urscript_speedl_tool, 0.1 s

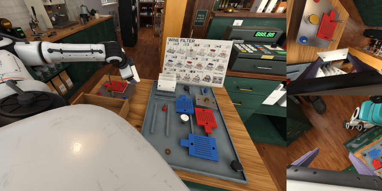R 482 85 -254, 0 100 0, -59 0 81, 128. L -67 351 594, 15 72 68, -34 -61 72, 109. Base. Head 54 41. Camera 504, 0 66 75, 100 0 0

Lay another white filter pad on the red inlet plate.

speedl(in_tool([0.000, 0.000, 0.000, 0.00, 0.00, 0.00]), a=5) # right
rq_move(0) # right
speedl(in_tool([0.110, 0.117, -0.015, 0.03, 0.06, -1.62]), a=5) # left
rq_move(58) # left
set_base([0.000, 0.000, 0.00])
set_head([0.00, 0.00])
